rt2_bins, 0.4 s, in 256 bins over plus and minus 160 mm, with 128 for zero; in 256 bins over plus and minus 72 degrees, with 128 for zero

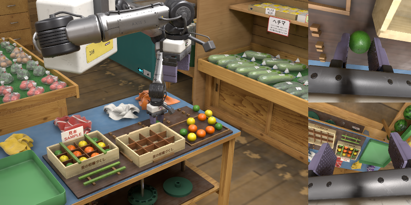R 537 -313 608, 0 0 -100, 0 -100 0, 94. L 199 324 52, 0 0 -100, -50 -87 0, 35. Base. Camera 901 -1306 1019, -36 82 -44, 92 40 0

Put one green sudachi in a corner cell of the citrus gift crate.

0 128 128 128 128 128 128 0 123 108 173 128 128 128 165 128 128 128
